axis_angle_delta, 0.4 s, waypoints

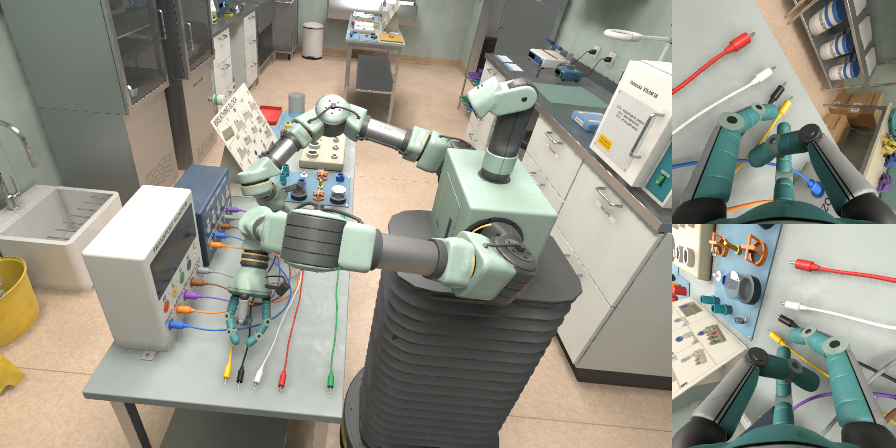R 533 -260 914, -18 -67 -72, 19 70 -69, 24, tips 0 28 103, 14 7 147, -14 7 146. L 532 258 916, 4 69 -72, 5 72 70, 24, tips 0 -29 103, 14 -8 147, -14 -8 146. Base. Camera 357 798 1614, 0 -82 -58, -100 -6 7

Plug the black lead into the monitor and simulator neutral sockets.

right position: -0.3 -0.3 -2.3; rotation: -0.05 -0.04 -1.00 5.3; gripper: 2.4; thumb: 0.0 0.0 0.0; index: 0.0 0.0 0.0; middle: 0.0 0.0 0.0
left position: -0.3 0.1 -2.4; rotation: 0.00 0.02 1.00 4.5; gripper: 2.4; thumb: 0.0 0.0 0.0; index: 0.0 0.0 0.0; middle: -0.1 0.0 0.0
base: 0.0 0.0 0.0
